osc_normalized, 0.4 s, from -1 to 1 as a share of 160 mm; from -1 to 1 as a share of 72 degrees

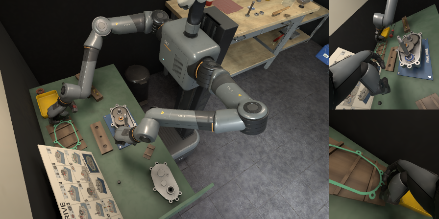R 732 -124 832, 0 0 -100, 99 -15 0, 2, tips 17 31 107, 25 56 109, 6 44 73, -13 40 64. L 497 220 979, 0 0 -100, -64 77 0, 14, tips 17 -25 107, 26 -68 109, 6 -44 75, -13 -40 67. Base. Camera 627 600 1807, -37 -44 -82, -85 52 10

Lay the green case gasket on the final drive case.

[0.001, 0.001, 0.040, 0.000, 0.000, 0.000, 1.00, 0.001, 0.011, -0.005, 0.000, -0.021, -0.002, 0.000, 0.001, -0.024, 0.000, 0.000, -0.022, 0.000, 0.000, 0.000, 0.000, 0.000, 0.000, 0.69, 0.000, 0.000, 0.000, 0.000, 0.000, 0.000, 0.000, 0.000, 0.000, 0.000, 0.000, 0.000, 0.000, 0.000, 0.000]
